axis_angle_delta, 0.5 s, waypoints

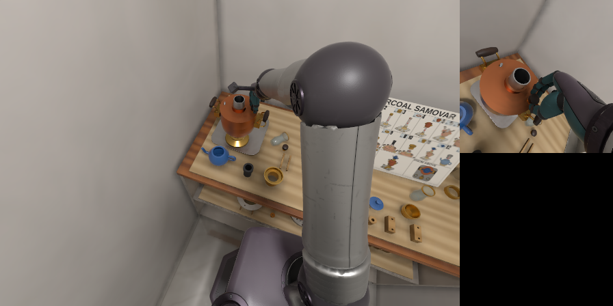R 568 289 255, -1 0 -100, 93 36 -1, 19, tips 14 29 124, 24 64 125, 6 64 125, -10 41 62, -21 39 56. Base. Camera 5 178 858, 48 18 -86, 35 -94 0

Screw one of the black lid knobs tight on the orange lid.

rotation: -0.01 -0.01 -1.00 55.2; gripper: 0.4; thumb: 0.4 2.1 -0.7; index: -0.2 -1.1 -0.4; middle: -0.1 -1.0 -0.4; ring: 0.0 0.1 -0.5; little: 0.0 0.1 -0.3
base: 0.0 0.0 0.0
